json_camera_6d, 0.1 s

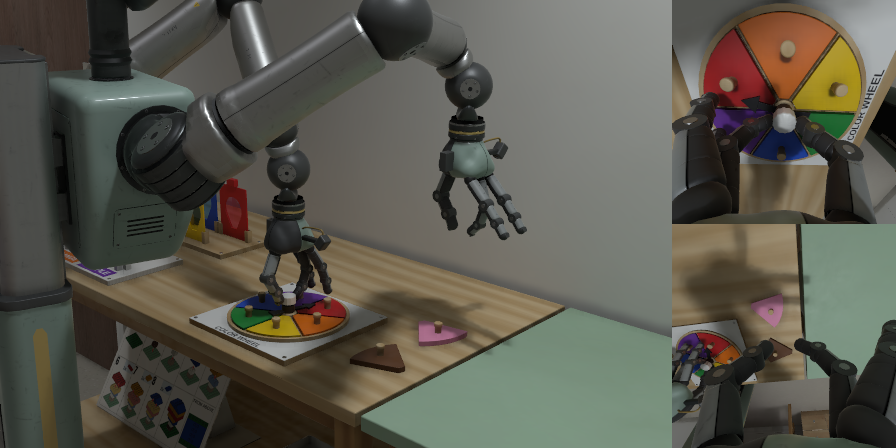R 214 0 1530, 0 96 30, 68 22 -70, 24, tips 0 -21 144, 23 103 129, 0 20 147, -23 103 129. L -88 127 1659, -2 96 28, -71 18 -68, 22, tips 0 22 145, 23 -79 145, 0 -18 147, -23 -79 145. Base. Camera 664, 0 -96 -29
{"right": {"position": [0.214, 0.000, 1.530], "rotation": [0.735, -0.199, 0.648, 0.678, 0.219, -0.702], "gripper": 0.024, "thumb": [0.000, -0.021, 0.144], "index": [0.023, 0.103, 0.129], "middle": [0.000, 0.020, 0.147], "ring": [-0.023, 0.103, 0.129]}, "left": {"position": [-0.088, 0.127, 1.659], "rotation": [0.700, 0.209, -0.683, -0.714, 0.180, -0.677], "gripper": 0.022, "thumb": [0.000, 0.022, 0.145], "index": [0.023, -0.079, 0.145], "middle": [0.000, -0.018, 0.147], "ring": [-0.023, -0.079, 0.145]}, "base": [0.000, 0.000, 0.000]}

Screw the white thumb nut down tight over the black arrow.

{"right": {"position": [0.214, 0.000, 1.531], "rotation": [0.735, -0.198, 0.649, 0.678, 0.218, -0.702], "gripper": 0.024, "thumb": [0.000, -0.022, 0.145], "index": [0.023, 0.103, 0.129], "middle": [0.000, 0.020, 0.147], "ring": [-0.023, 0.103, 0.129]}, "left": {"position": [-0.086, 0.127, 1.659], "rotation": [0.421, 0.255, -0.870, -0.907, 0.100, -0.410], "gripper": 0.007, "thumb": [0.000, 0.011, 0.141], "index": [0.023, -0.079, 0.144], "middle": [0.000, -0.005, 0.142], "ring": [-0.023, -0.078, 0.145]}, "base": [0.000, 0.000, 0.000]}
